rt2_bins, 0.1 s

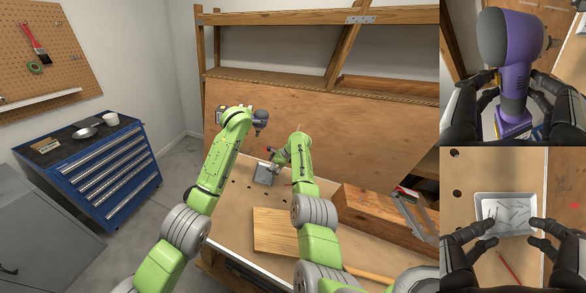R 700 -328 96, 34 18 -92, 86 -45 23, 52, tips 18 -35 137, 18 33 135, -18 33 135, -18 -33 135. L 723 -152 391, 86 -31 -39, -37 14 -92, 46, tips 18 36 146, 18 -26 146, -18 -26 145, -18 30 146. Base. Camera 125 -8 709, 78 -4 -62, -5 -100 0

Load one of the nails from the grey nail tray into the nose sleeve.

0 129 128 128 122 126 140 180 128 128 128 128 125 128 128 125 128 128 131 128 128 128 128 128 128 128 193 128 128 128 128 128 128 128 128 128 128 128 128 128 128 128
